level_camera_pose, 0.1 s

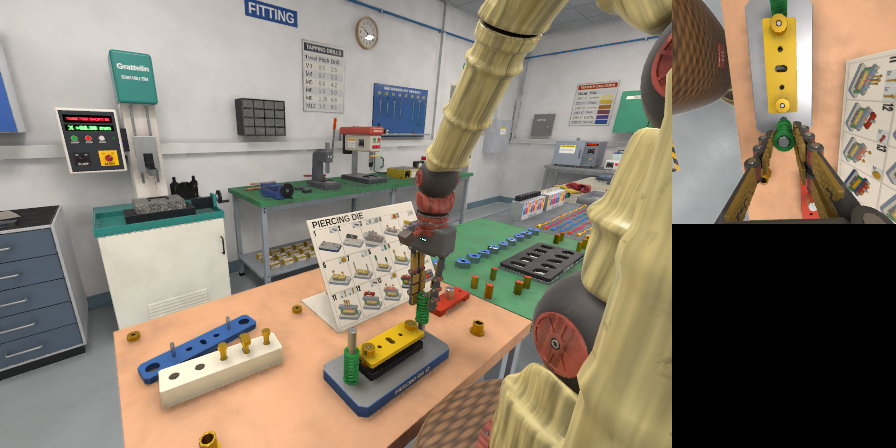R 208 367 616, 0 100 0, -61 0 79, 29. Base. Camera 496, 0 29 96, 100 -1 0
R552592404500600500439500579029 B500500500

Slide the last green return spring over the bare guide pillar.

R552597404500600500439500579000
